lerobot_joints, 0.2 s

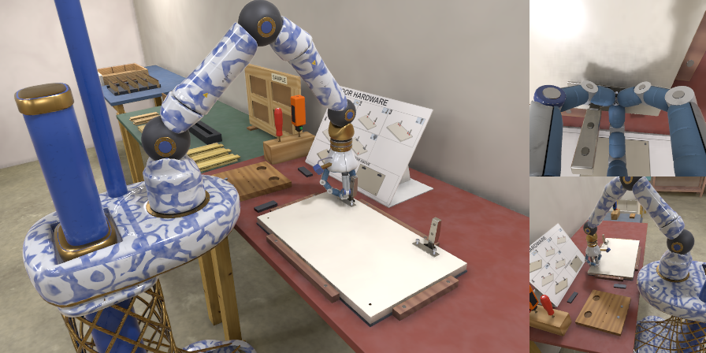R joints 20 40 10 106 -11 35 -71, 507 -92 34, 0 1 -100, 37 93 0, 5, tips 0 -12 132, 8 4 132, -10 5 132. Torso joints 585. Base. Camera -160 -903 610, 42 80 -43, 87 -49 -8
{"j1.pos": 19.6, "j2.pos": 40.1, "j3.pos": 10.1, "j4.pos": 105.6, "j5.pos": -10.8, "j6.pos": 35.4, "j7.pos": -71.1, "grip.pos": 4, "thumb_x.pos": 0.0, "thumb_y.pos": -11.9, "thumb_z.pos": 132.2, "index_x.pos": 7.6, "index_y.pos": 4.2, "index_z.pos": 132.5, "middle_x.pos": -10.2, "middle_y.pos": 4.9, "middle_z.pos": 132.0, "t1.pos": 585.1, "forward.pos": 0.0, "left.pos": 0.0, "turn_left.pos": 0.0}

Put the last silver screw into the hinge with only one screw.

{"j1.pos": 19.6, "j2.pos": 40.5, "j3.pos": 10.1, "j4.pos": 105.6, "j5.pos": -10.8, "j6.pos": 35.0, "j7.pos": -71.0, "grip.pos": 0, "thumb_x.pos": 0.0, "thumb_y.pos": -10.5, "thumb_z.pos": 131.1, "index_x.pos": 5.2, "index_y.pos": 2.6, "index_z.pos": 130.7, "middle_x.pos": -8.6, "middle_y.pos": 3.5, "middle_z.pos": 130.9, "t1.pos": 585.2, "forward.pos": -0.2, "left.pos": 0.1, "turn_left.pos": 0.0}
